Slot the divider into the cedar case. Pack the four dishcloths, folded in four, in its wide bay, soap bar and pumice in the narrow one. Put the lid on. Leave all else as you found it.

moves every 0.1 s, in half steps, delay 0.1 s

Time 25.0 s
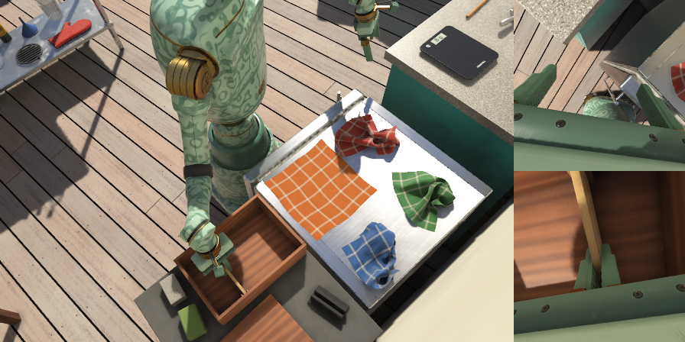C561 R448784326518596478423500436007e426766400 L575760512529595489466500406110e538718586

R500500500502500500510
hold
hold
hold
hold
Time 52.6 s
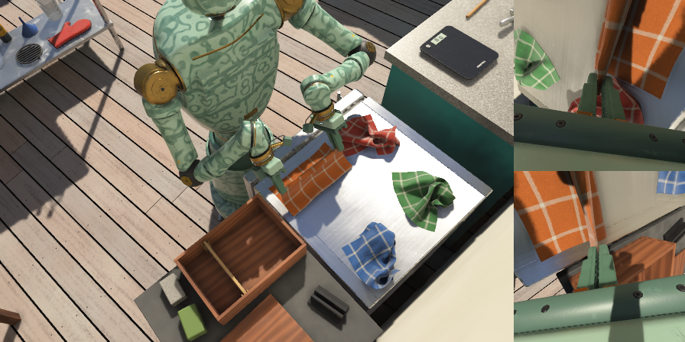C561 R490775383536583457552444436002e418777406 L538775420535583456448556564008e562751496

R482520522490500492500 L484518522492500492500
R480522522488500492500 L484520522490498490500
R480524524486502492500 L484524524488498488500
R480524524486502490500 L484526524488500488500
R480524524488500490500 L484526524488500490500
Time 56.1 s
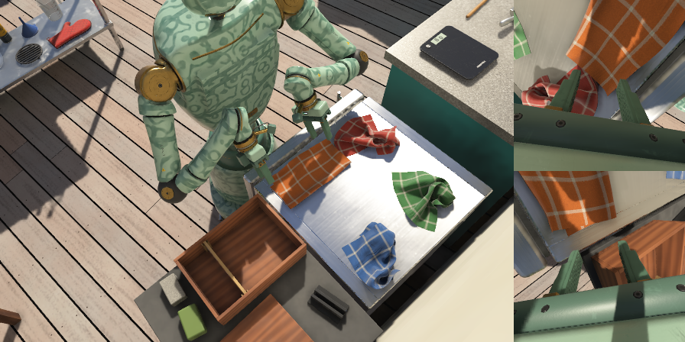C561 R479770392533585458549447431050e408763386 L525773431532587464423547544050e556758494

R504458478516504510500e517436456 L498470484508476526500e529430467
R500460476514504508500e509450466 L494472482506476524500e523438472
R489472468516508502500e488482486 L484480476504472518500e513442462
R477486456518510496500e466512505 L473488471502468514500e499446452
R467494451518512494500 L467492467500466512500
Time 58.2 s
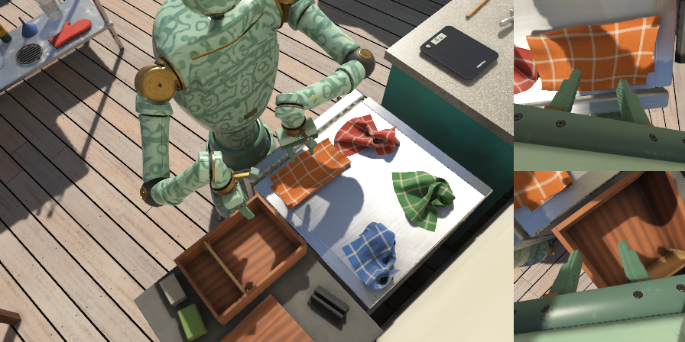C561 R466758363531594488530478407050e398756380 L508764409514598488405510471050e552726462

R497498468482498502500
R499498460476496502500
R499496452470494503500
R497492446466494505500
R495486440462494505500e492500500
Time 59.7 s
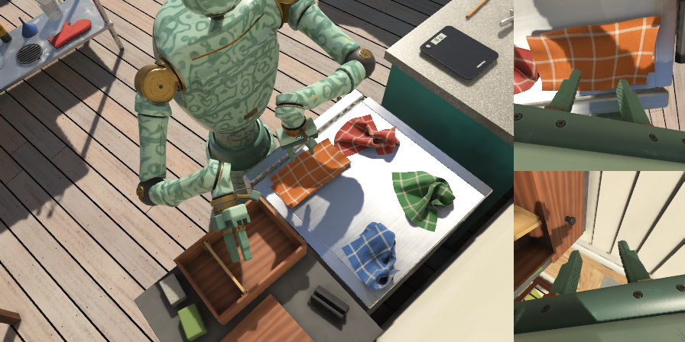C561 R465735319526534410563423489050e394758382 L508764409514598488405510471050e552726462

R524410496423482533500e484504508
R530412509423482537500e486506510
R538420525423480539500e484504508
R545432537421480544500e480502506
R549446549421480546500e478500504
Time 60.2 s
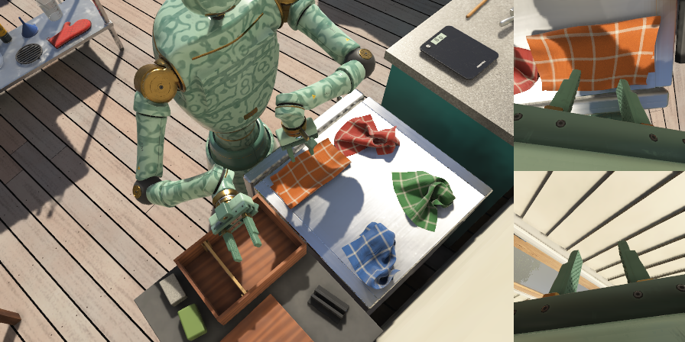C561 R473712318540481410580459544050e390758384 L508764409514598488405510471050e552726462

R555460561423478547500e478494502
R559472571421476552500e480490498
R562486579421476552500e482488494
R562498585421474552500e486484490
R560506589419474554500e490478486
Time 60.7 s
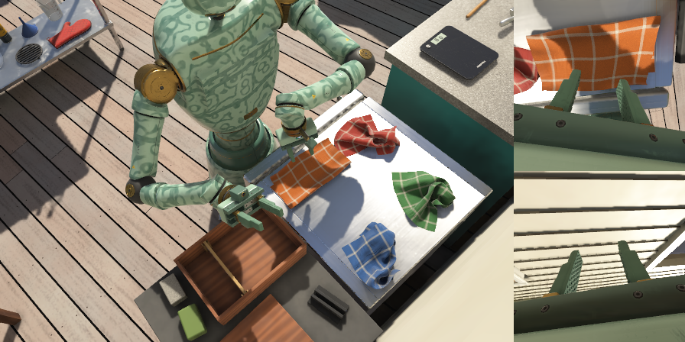C561 R488703335571453448570536562050e385757383 L508764409514598488405510471050e552726462

R552516591417474554500e494472482
R542528587415472550500e496470480
R533544577417474552500e498468480
R519548570417472548500
R505560554419474550500
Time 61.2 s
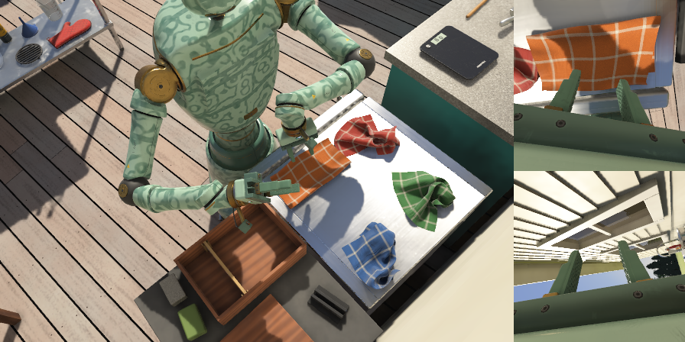C561 R501709357596473498527594520050e383749379 L508764409514598488405510471050e552726462

R493570536421474550500e498464480
R480574520423476549500e498466482
R468574503427476547500e498466484
R458572489431476547500e496466484
R450566477437478547500e496468486
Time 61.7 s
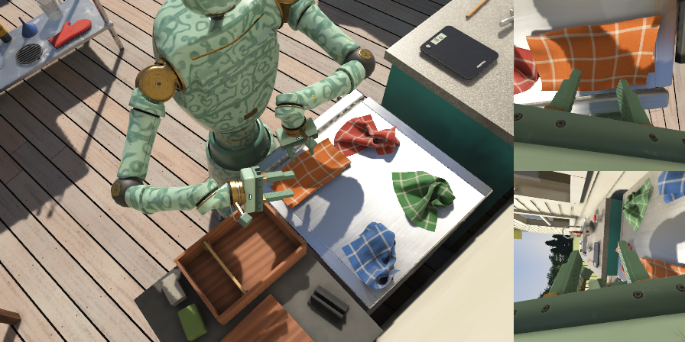C561 R498728365594526522487587452050e382741374 L508764409514598488405510471050e552726462

R443560467441480545500e496470488
R437552457445482545500e498470490
R431542451449482545500e496472492
R429532447453484543500e494476494
R431524447457486541500e496478494
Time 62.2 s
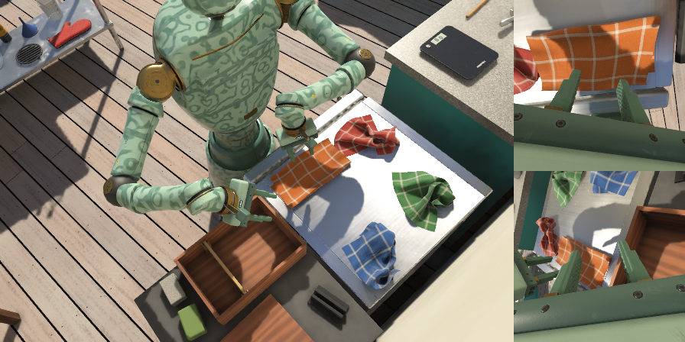C561 R482743355570571511473540412050e381733371 L508764409514598488405510471050e552726462

R433516449461488539500e496478494
R435508451465488537500e496480496
R437502453471490533500e496482496
R443496457475492528500e498484496
R449494463479494526500e498488498
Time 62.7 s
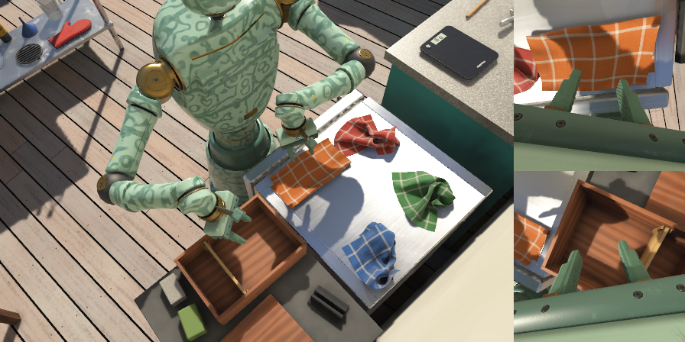C561 R464747341542590489478498402050e379728370 L508764409514598488405510471050e552726462

R457492469480494524500e498488498
R464492475484496520500e498490498
R470494479488496516500e500492498
R478494484492498510500e498496500
R486496492494498506500
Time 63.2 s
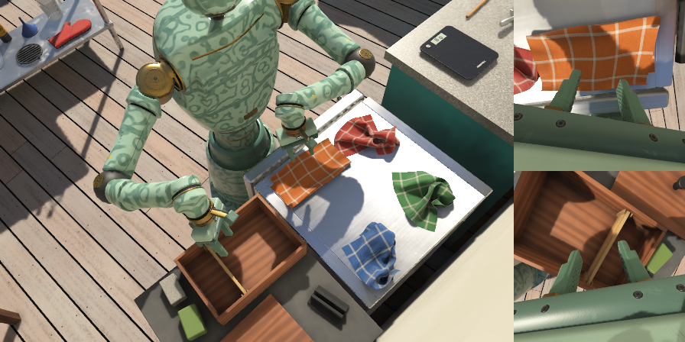C561 R453745333524594476486479403050e379725370 L508764409514598488405510471050e552726462

hold
hold
hold
hold
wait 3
L486512486502488504500
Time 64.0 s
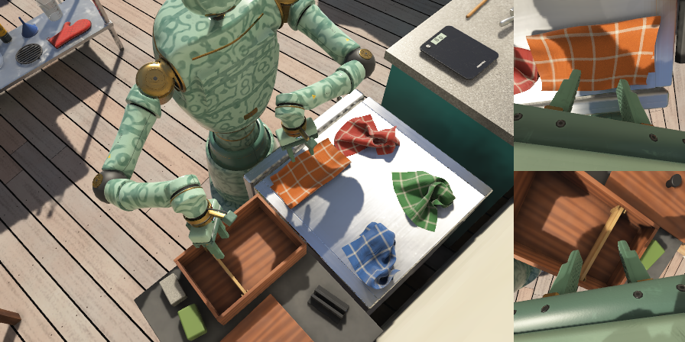C561 R451745332522594474487476404050e378724370 L508764409514598488405510471050e552726462

L471524471504478508500
R500500500 L465530463506474512500
L465528463506474512500e457522473
L465528463506474512500e456522475
L465528463504474510500e454520477
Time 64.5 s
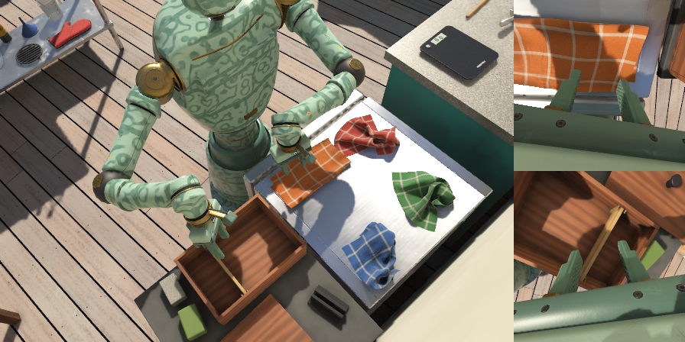C561 R451745332522594474487476404050e378725370 L501771400508600495412504452050e545729456

L465528463504474510500
L467530465504476510500
L476532476502484508500
L486534486
L494536492
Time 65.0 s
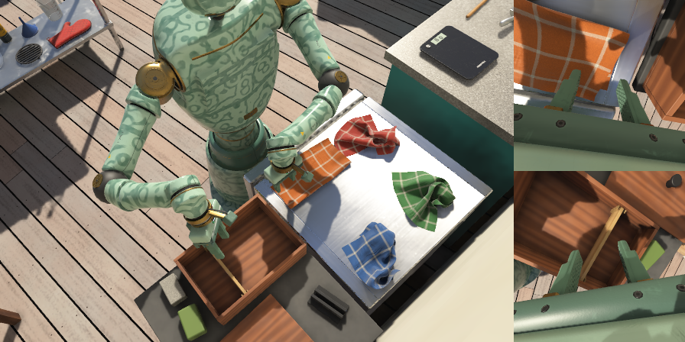C561 R451745332522594474487476404050e378724370 L493779392500600500423501437050e533733451

L492536494
L492536494
L494532494
L496520496
R500498502
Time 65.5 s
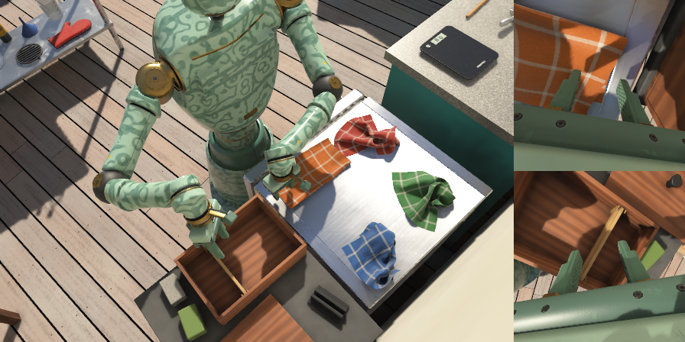C561 R451745332522594474487476404050e378724370 L492789390500600500423500437050e529739451

hold
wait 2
L500500502
L500502502
L500504500
L500504500
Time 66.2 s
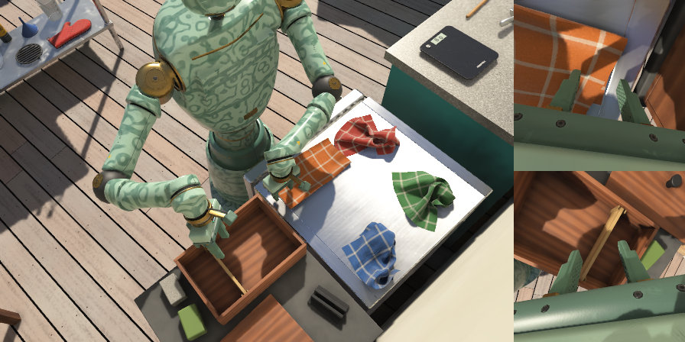C561 R451745332522594474487476404050e378724370 L492790390500600500423500437050e528739451

hold
L500502502
L500504502
L500504502
L500504500
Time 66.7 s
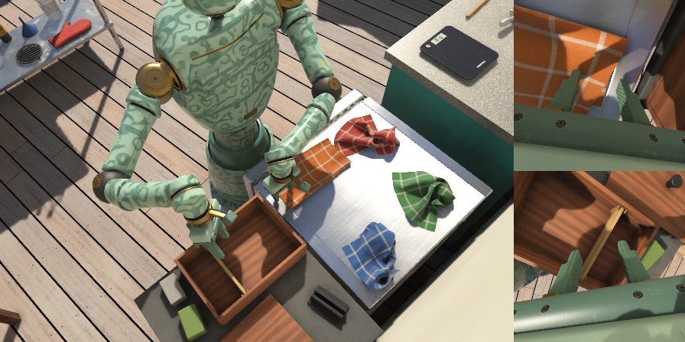C561 R451745332522594474487476404050e378724370 L492791390500600500423500437050e528740452

hold
L498502502
L498502502500500500460
L500502500500500500460
L500500500500500500460
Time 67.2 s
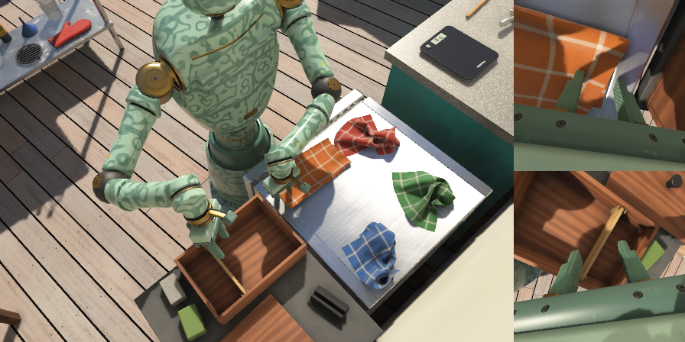C561 R451745332522594474487476404050e378724370 L491792390500600500423500437026e528740452

hold
L500502502
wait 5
L500504500
hold
hold
hold
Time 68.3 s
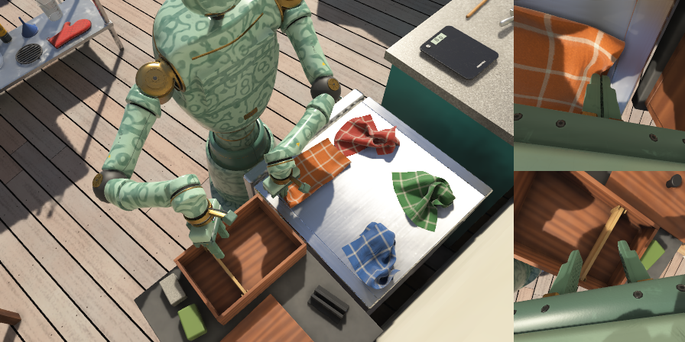C561 R451745332522594474487476404050e378724370 L491792390500600500423500437001e528741452

L504492504
L506482506500500500521
L510482508
L512490512500500500540
L516496514
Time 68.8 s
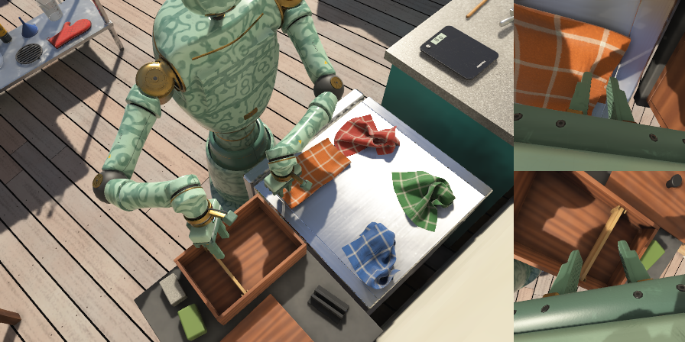C561 R451745332522594474487476404050e378724370 L493789391500600500423500437037e530739452

L516498514
L510506510
L502514504
L500512500
hold
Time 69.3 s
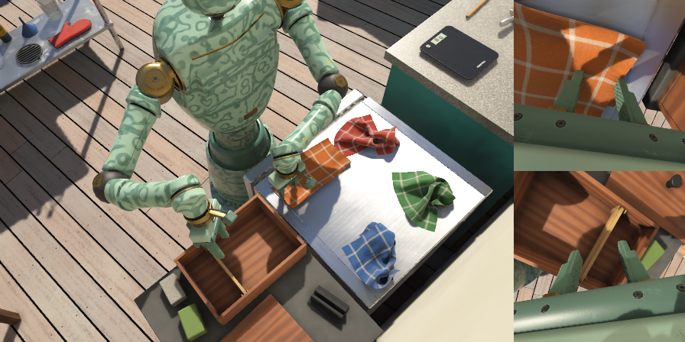C561 R451745332522594474487476404050e378724370 L496791393500600500422500437044e533740454

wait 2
L498500502
L498502502
L500504502
L500504500
L500504500
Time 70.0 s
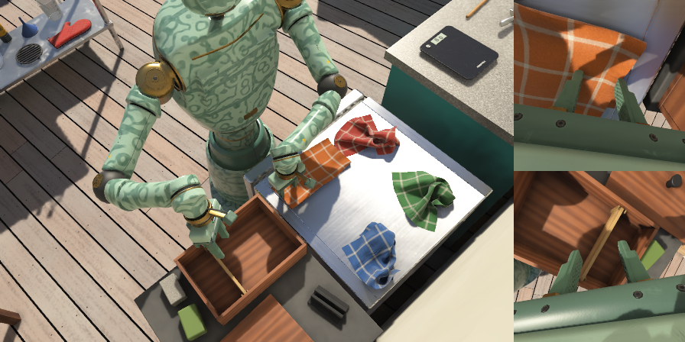C561 R451745332522594474487476404050e378724370 L495792393500600500422500437044e533741454

L500504500
L500504502
hold
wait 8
L500504500502500500490
L500504502502500500490
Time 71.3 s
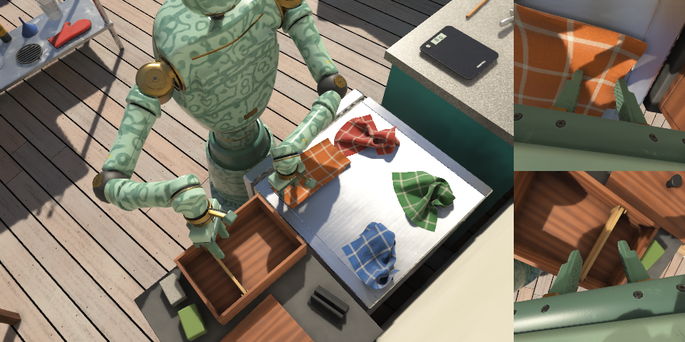C561 R451745332522594474487476404050e378724370 L495792393500600500423500437044e533741455

hold
L502504502500500500503
L500504502500500500494
hold
hold
hold
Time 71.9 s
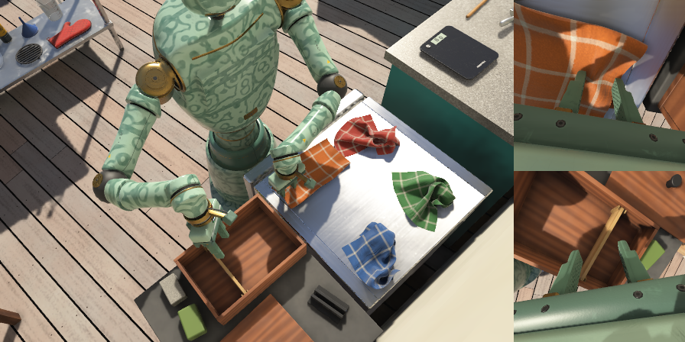C561 R451745332522594474487476404050e378724370 L495792393500600500423500437037e533741455

hold
hold
hold
hold
L500504502500500500492
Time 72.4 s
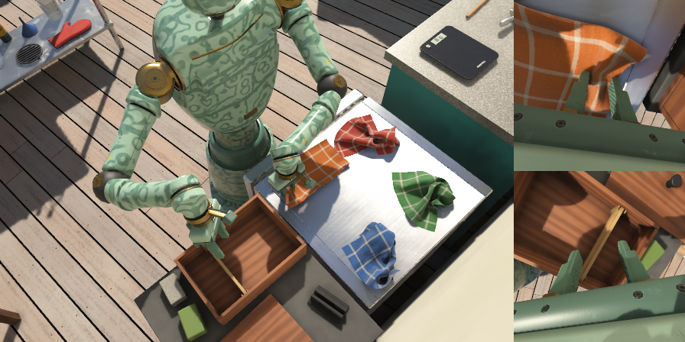C561 R451745332522594474487476404050e378724370 L495792393500600500423500437028e533741455

hold
hold
hold
L502504502502500500492
hold
hold
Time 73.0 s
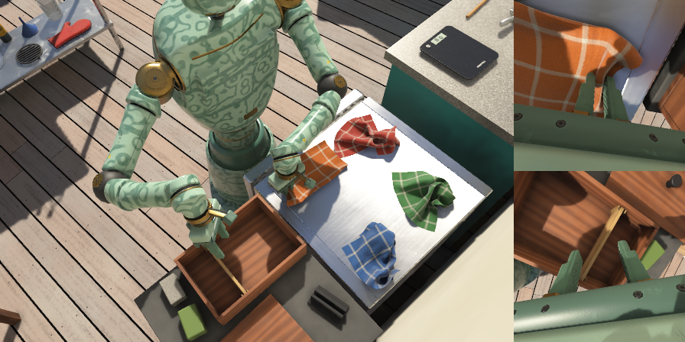C561 R451745332522594474487476404050e378724370 L495792393500600500423500437013e533741455

hold
L500504500500500498495
hold
L500504500500500500500
hold
L500504502500500500495
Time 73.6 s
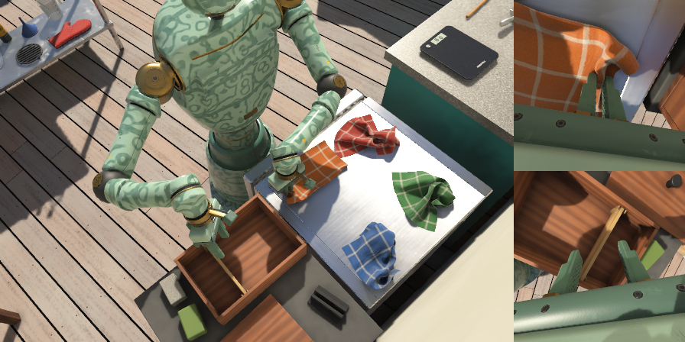C561 R451745332522594474487476404050e378724370 L495792393500600500422500437010e532741454

L500504502500500500495
hold
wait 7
L502492504
L506480506
L508474506
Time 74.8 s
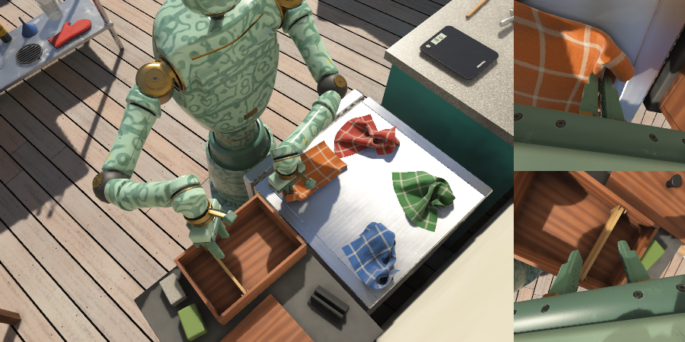C561 R451745332522594474487476404050e378724370 L496791393500600500422500437004e533741454

L508472508498500500500
L512470512494500506500
L518468516492500512500
L524468520490500514500
L524470520488500514500
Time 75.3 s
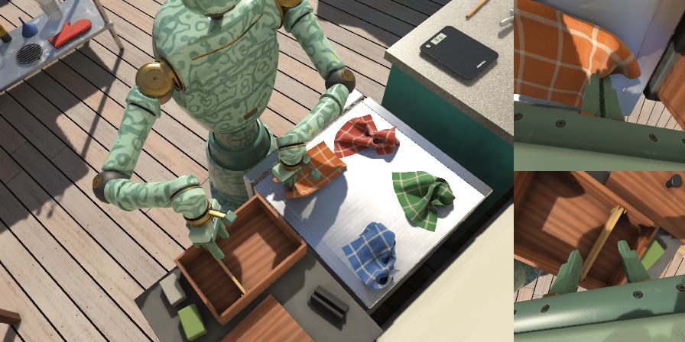C561 R451745332522594474487476404050e378724370 L499784396496600496423494437004e540738458

L520478518490500512500
L520486518492500510500
L520488518492500510500
L522488518492500510500
L520490518492500510500e521518534
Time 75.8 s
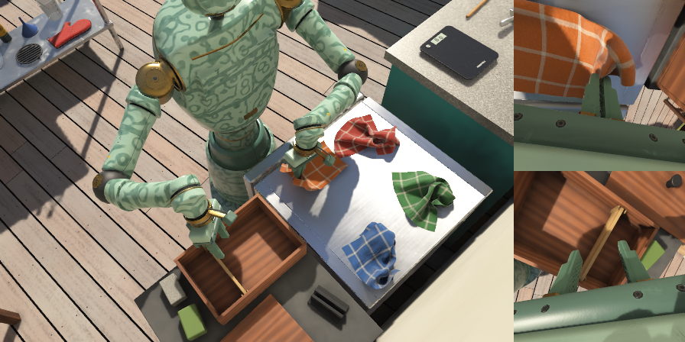C561 R451745332522594474487476404050e378724370 L505778401485598487424480438004e550741467

L520490516494500508500
L512494510496500504500
L504496504498500502500
hold
hold
